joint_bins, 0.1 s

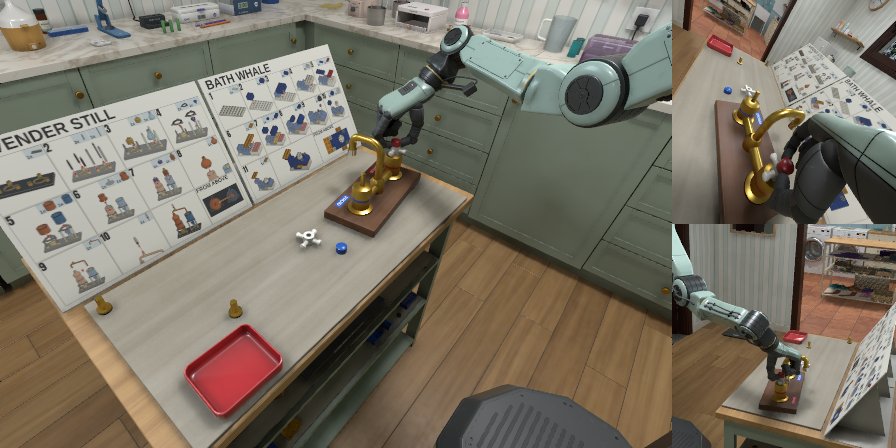R joints 24 36 56 39 -85 -81, 700 -131 112, 2 3 -100, 56 83 4, 7, tips 22 36 128, 27 73 130, 8 53 86, -13 49 76. Torso joints 691. Base. Camera 264 590 561, 49 -58 -65, -74 -67 4

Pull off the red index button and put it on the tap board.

128 128 130 128 126 129 0 128 129 128 128 127 128 128 128 127 128 128 127 128 128 128 128
